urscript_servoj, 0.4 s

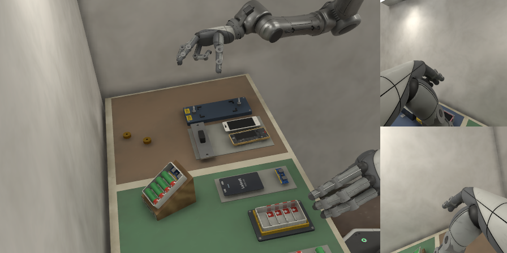R joints -36 31 24 137 23 -36 83, 402 -529 300, 78 37 -50, 50 -85 15, 101, tips 9 -7 134, 26 109 136, 7 111 135, -11 44 72. L joints 18 25 -38 126 -15 -59 90, 611 68 340, 53 -61 -59, -85 -35 -40, 104, tips 9 10 133, 25 -112 135, 7 -113 135, -11 -113 131. Torso joints 915. Base. Camera 1149 425 944, -48 -66 -58, -76 64 -10
servoj([-0.6258, 0.5348, 0.4116, 2.3827, 0.4043, -0.6239, 1.4528]) # right
rq_move(6) # right
set_thumb([0.009, -0.007, 0.134]) # right
set_index([0.026, 0.109, 0.136]) # right
set_middle([0.007, 0.111, 0.135]) # right
set_ring([-0.011, 0.044, 0.072]) # right
servoj([0.3101, 0.4345, -0.6670, 2.2024, -0.2642, -1.0283, 1.5678]) # left
rq_move(0) # left
set_thumb([0.009, 0.010, 0.133]) # left
set_index([0.025, -0.112, 0.135]) # left
set_middle([0.007, -0.113, 0.135]) # left
set_ring([-0.011, -0.113, 0.131]) # left
set_torso([0.915])
set_base([0.000, 0.000, 0.0000])

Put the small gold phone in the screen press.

servoj([-0.7384, 0.5549, 0.3076, 2.3234, 0.2736, -0.3353, 1.1440]) # right
rq_move(73) # right
set_thumb([0.011, 0.009, 0.134]) # right
set_index([0.026, 0.101, 0.135]) # right
set_middle([0.006, 0.094, 0.135]) # right
set_ring([-0.011, 0.044, 0.071]) # right
set_base([0.000, 0.000, 0.0002])
